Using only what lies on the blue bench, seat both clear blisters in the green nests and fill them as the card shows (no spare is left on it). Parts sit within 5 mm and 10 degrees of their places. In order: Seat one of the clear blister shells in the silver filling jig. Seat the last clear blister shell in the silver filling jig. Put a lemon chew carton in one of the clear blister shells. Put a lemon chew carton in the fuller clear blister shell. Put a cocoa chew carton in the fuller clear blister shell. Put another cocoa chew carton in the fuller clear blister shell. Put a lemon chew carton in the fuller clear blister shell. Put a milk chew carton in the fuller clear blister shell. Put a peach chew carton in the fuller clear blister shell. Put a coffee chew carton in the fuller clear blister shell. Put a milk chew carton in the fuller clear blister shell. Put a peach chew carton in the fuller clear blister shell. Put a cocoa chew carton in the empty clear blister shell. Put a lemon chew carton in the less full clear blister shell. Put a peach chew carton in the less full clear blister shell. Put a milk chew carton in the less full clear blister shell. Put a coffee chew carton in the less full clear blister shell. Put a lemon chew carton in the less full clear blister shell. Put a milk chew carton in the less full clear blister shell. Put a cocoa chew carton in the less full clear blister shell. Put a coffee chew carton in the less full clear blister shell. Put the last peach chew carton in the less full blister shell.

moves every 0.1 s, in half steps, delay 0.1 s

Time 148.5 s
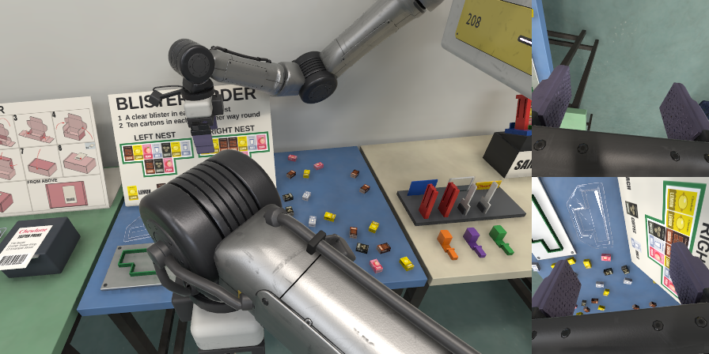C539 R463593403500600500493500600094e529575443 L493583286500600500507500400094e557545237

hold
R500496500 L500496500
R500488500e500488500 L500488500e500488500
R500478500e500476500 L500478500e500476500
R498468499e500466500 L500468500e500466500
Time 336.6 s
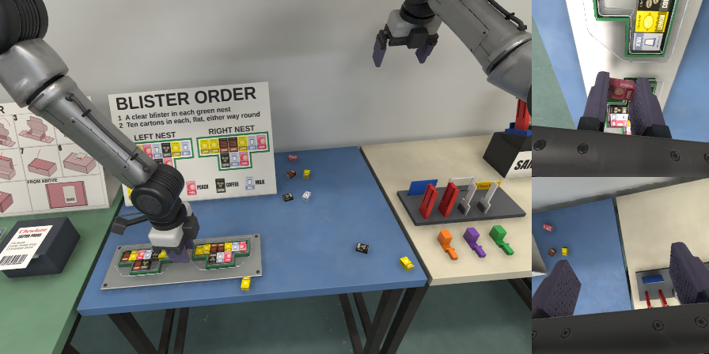C539 R578564436498593537600500506094e610548348 L448631350501600500508500600025e413512358

L439512495499482502500e495490490
L460512498502486501500e501500493
L481508497
L494504498500498500500
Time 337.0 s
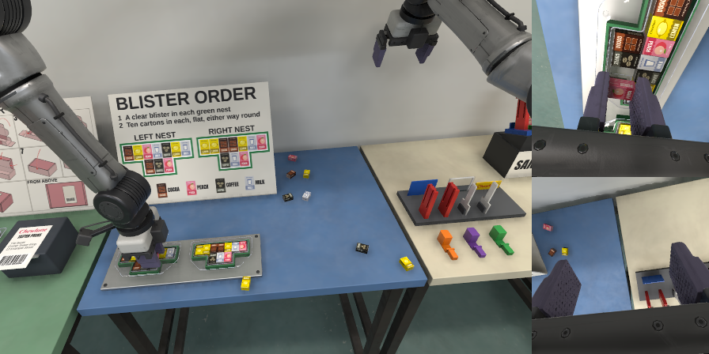C539 R578564436498593537600500506094e610548348 L434633349500600500495500600025e412509356

hold
hold
L500506503
L500512503
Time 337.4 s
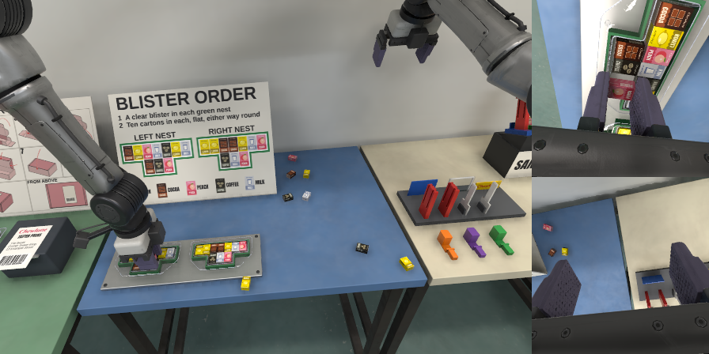C539 R578564436498593537600500506094e610548348 L434634348500600500494500600025e412509356

L502514501
L501510498
L499506502
L497504503500500500510
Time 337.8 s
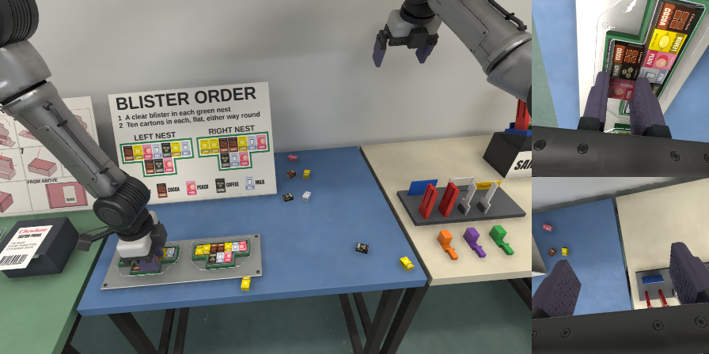C539 R579564436498593537600500506094e610548348 L434636349500600500494500600025e413511356

hold
hold
hold
hold
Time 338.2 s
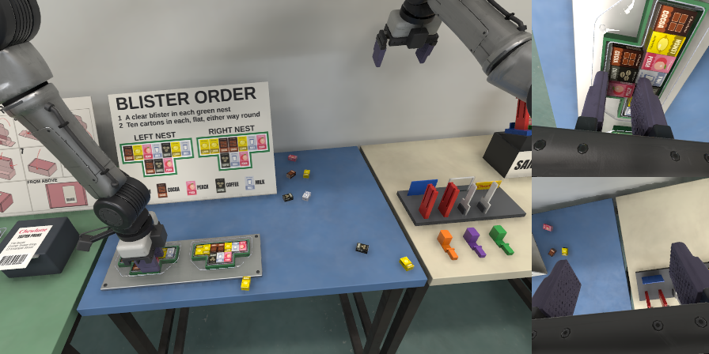C539 R578564436498593537600500506094e610548348 L433637349500600500494500600032e413511356

hold
L498498499
L498484499
L498470499500500500540
L490464499500500500540
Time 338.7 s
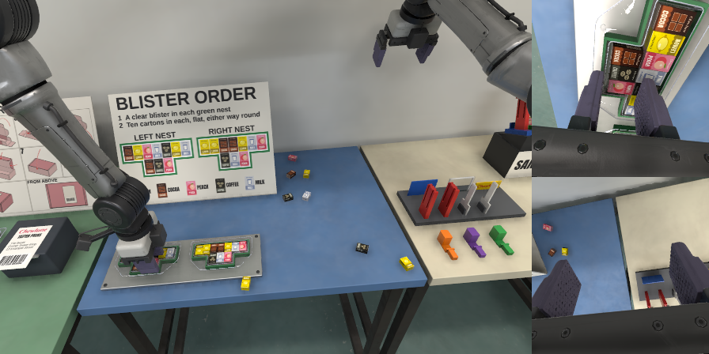C539 R579564436498593537600500506094e610548348 L433636349500600500494500600035e413510356

L481466497500500500540
L470468495500500500540
L462468492500500500540
L457466490500500500540
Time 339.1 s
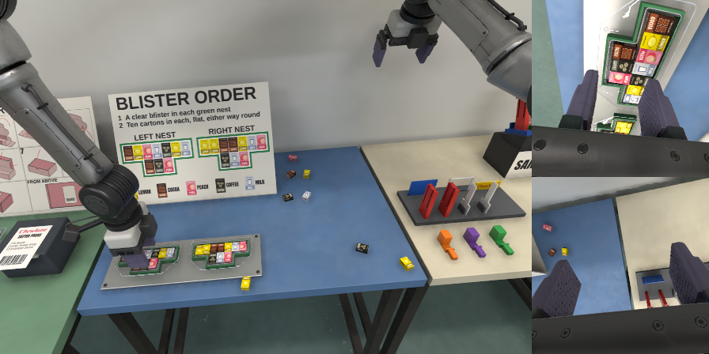C539 R579564436498593537600500506094e610548348 L430628348500600500494500600049e408503356

L455462491500500500536
L457450492
L460438492
L462430492
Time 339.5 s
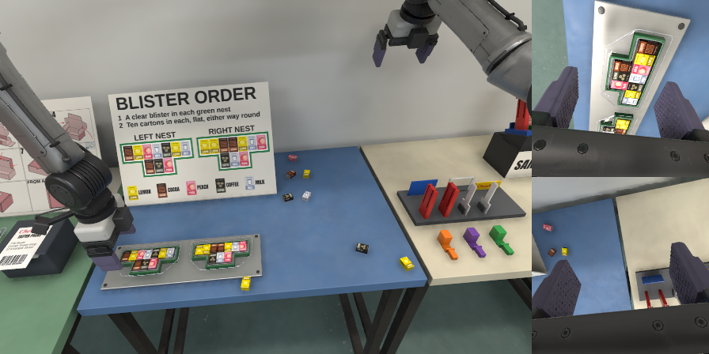C539 R579564436498593537600500506094e610548348 L420619346500600500494500600085e404494356

L467432493
L475450495
L484470497
L494488498
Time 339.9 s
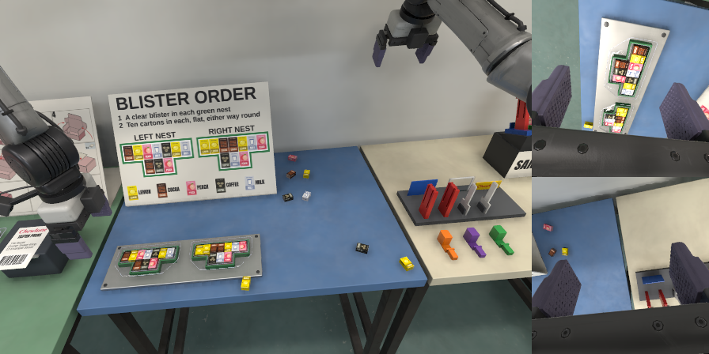C539 R578564436498593537600500506094e610548348 L413606345500600500494500600094e399480358

L498496499
hold
hold
hold
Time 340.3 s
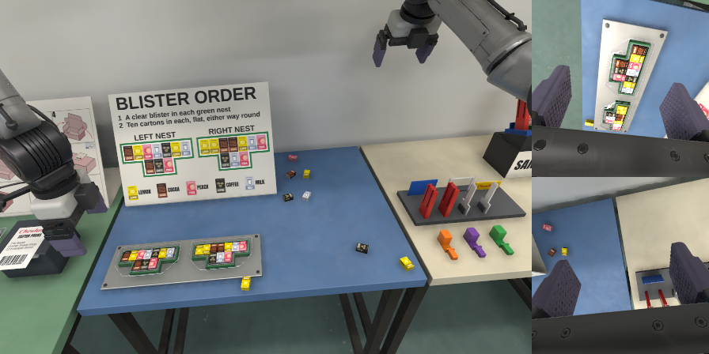C539 R579564436498593537600500506094e610548348 L413604345500600500494500600094e399479359

hold
hold
hold
hold
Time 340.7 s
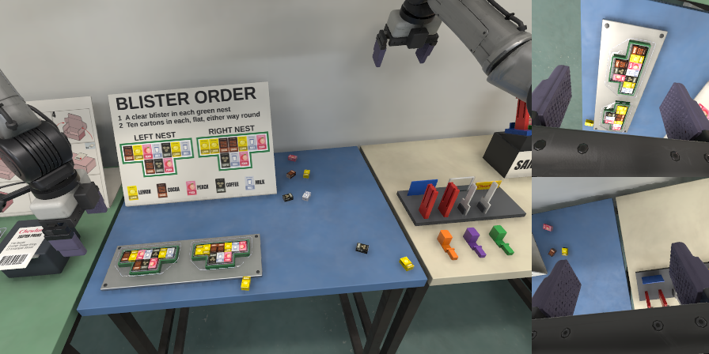C539 R578564436498593537600500506094e610548348 L413604345500600500494500600094e399479359

hold
hold
hold
hold
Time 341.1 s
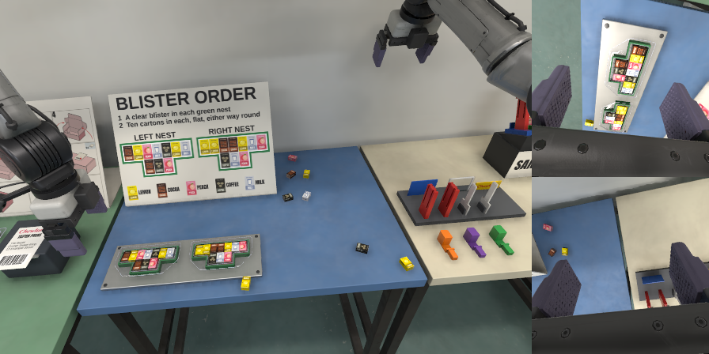C539 R578564436498593537600500506094e610548348 L413604345500600500494500600094e399479359

done
